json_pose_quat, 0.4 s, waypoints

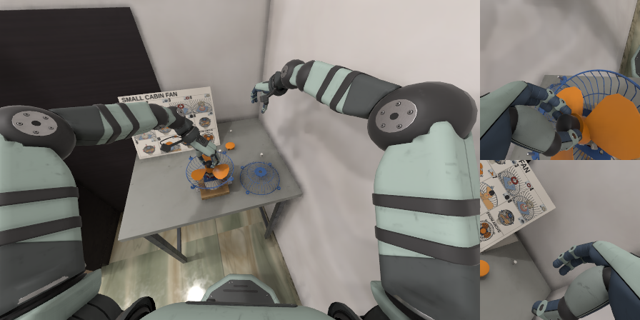R 699 -57 300, 19 9 -98, 84 49 21, 48, tips 13 8 105, 20 69 105, 5 69 105, -9 34 55. L 521 130 157, 0 1 -100, 25 97 1, 20, tips 14 -22 104, 20 -54 104, 5 -56 105, -8 -34 49. Base. Camera 133 4 621, 66 1 -75, 2 -100 0
{"right": {"position": [0.699, -0.057, 0.300], "rotation": [0.062, 0.495, 0.862, 0.087], "gripper": 0.048, "thumb": [0.013, 0.008, 0.105], "index": [0.020, 0.069, 0.105], "middle": [0.005, 0.069, 0.105], "ring": [-0.009, 0.034, 0.055]}, "left": {"position": [0.521, 0.130, 0.157], "rotation": [0.001, -0.124, -0.992, -0.004], "gripper": 0.020, "thumb": [0.014, -0.022, 0.104], "index": [0.020, -0.054, 0.104], "middle": [0.005, -0.056, 0.105], "ring": [-0.008, -0.034, 0.049]}, "base": [0.000, 0.000, 0.000]}

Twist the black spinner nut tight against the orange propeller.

{"right": {"position": [0.700, -0.058, 0.299], "rotation": [0.062, 0.495, 0.862, 0.088], "gripper": 0.049}, "left": {"position": [0.521, 0.126, 0.158], "rotation": [0.000, -0.447, -0.894, -0.002], "gripper": 0.021, "index": [0.020, -0.055, 0.105], "middle": [0.005, -0.057, 0.105]}}
